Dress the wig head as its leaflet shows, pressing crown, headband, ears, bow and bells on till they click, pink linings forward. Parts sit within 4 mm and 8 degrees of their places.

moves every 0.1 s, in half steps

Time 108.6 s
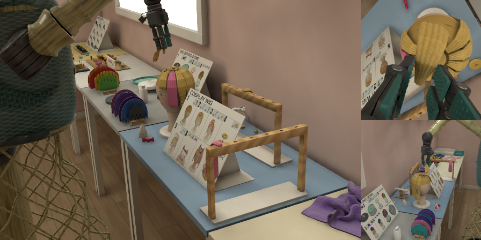C521 R478605746520597488548501588027e479505640

R451558528500440502500e517536521
R473570525502444501500e522544517
R495568515502458501500e523544511
R514554507502476501500e519536504
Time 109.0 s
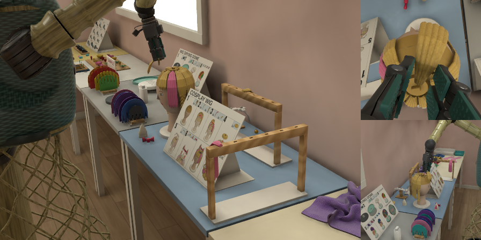C521 R474617750522597495516502599027e483513644

R523538501500490500500e516526498
R522526497500496500500e512518499
R514512499
hold
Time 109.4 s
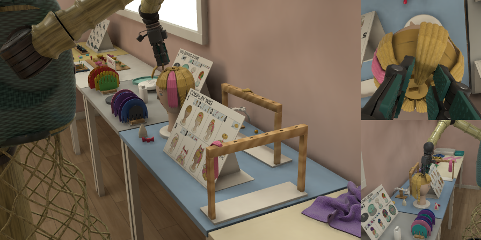C521 R478623750522598496510501599027e486518644

R500500500
hold
hold
R506500499499498496500
R510502498499496494500
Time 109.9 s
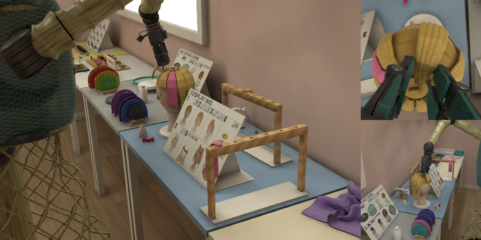C521 R478623750523597496510502599027e485517644

R508504500497496497500
R502508501
R500512500
R498512500
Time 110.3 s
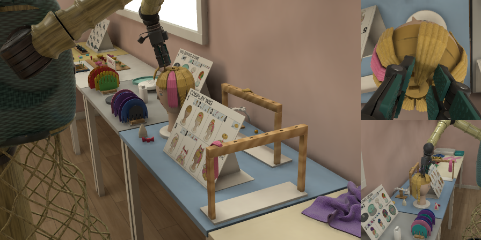C521 R479625750524597495508503600027e485517645

R498510500
R500510500
R500512500
R500512500
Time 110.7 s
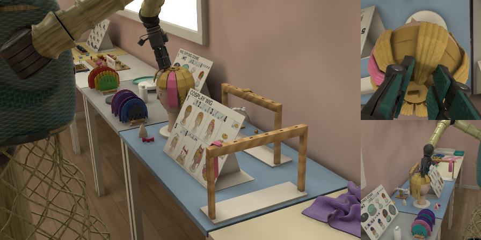C521 R479627750524597495508503600027e485518646

R500510500
R500510500500500500510e506510499
R500508500500500500507
hold
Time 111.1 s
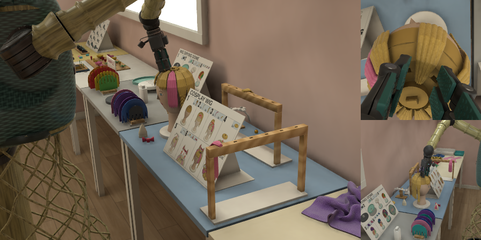C521 R479630750524597495508503600036e486520647

hold
hold
hold
hold
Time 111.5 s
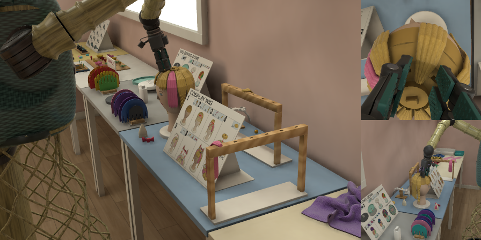C521 R479630750524597495508503600034e486520647

R500484498
R501470494500500500506
R504472474500504500500
R510482453500506500500e508484455
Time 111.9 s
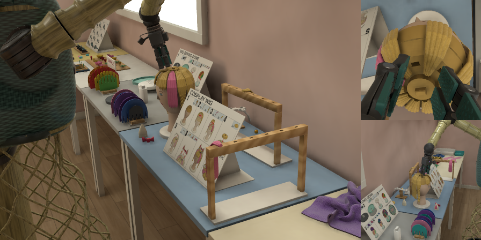C521 R480625747524597495509503600041e485517644

R517490432500508500500e513486440
R521492421500512500500e511482432
R521492415500512500500e510480426
R522494409500512500500e508480420
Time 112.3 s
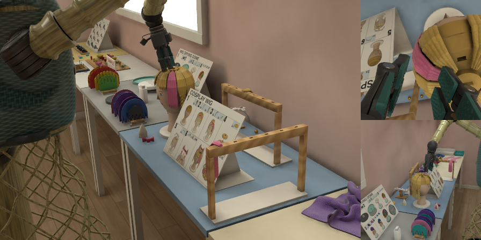C521 R484623729524597494518502598040e488513629

R526494398498514500500e508482410
R529494385498516500500e505482398
R529496378498516500500e501484391
R529496378498518500500e499488387
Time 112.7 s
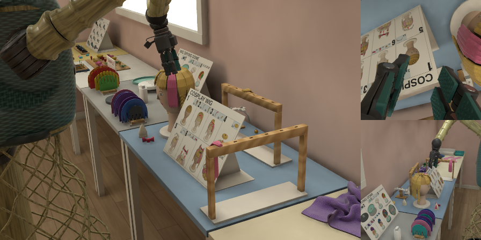C521 R490622703523597491529502596040e489509607

R529496378498518500500e492490387
R530496380500518500500e488492386
R528496383500518500500e484496389
R529496385498520500500e480498394
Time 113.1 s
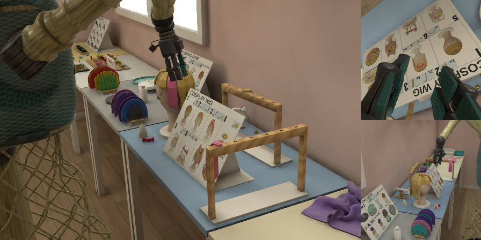C521 R496621678522597489542501591040e486508582

R529500385498524500500e476502395
R530500382500528500500e471506392
R532502380500528500500e467510395
R531506378498528500500e465516395
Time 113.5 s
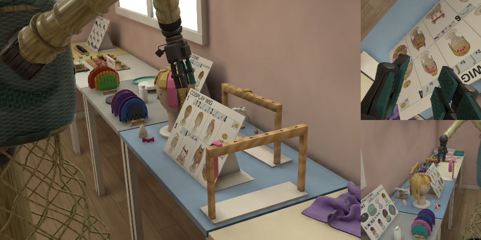C521 R503622652519597486559500581040e480509557

R531510378498530500500e464524397
R534512381500530498500e459524401
R534512381500526498500e455526402
R533512377498522500500e451532403
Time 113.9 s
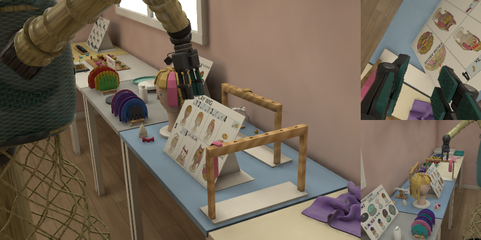C521 R509624625516597483574500567040e471515534

R535512377498520500500e447536405
R536514379498520499500e446540410
R536512379498520499500e445542414
R534514379498518499500e442542419
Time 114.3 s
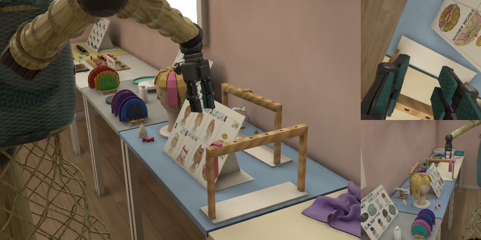C521 R516627599513597481583500556040e459524514

R534514379498518499500e444546427
R534514379498518499500e446552435
R533516386498518499500e450548444
R529518397498516500500e457542455
